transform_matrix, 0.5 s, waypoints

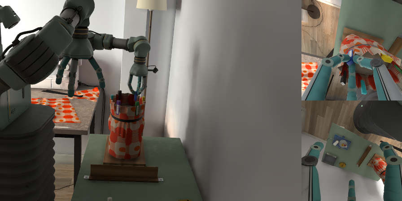R 356 -139 478, 0 0 -100, 0 100 0, 142, tips 0 -82 147, 71 41 147, -71 41 147. L 520 474 298, -2 0 -100, 78 -63 -2, 11, tips 0 12 145, 13 -6 146, -13 -6 146. Base. Camera 581 -1113 751, 1 95 -30, 100 2 8
right matrix: -1.000 0.000 -0.003 0.356 0.000 1.000 0.000 -0.139 0.003 0.000 -1.000 0.478; gripper: 0.142; thumb: 0.000 -0.082 0.147; index: 0.071 0.041 0.147; middle: -0.071 0.041 0.147
left matrix: 0.625 0.780 -0.023 0.520 0.780 -0.625 0.002 0.474 -0.013 -0.019 -1.000 0.298; gripper: 0.011; thumb: 0.000 0.012 0.145; index: 0.013 -0.006 0.146; middle: -0.013 -0.006 0.146
base: 0.000 0.000 0.000

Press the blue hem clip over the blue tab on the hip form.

right matrix: -1.000 0.000 -0.003 0.356 0.000 1.000 0.000 -0.139 0.003 0.000 -1.000 0.477
left matrix: 0.625 0.780 0.001 0.494 0.780 -0.625 0.000 0.451 0.000 0.001 -1.000 0.406; gripper: 0.044; thumb: 0.000 0.030 0.146; index: 0.026 -0.016 0.146; middle: -0.026 -0.015 0.146
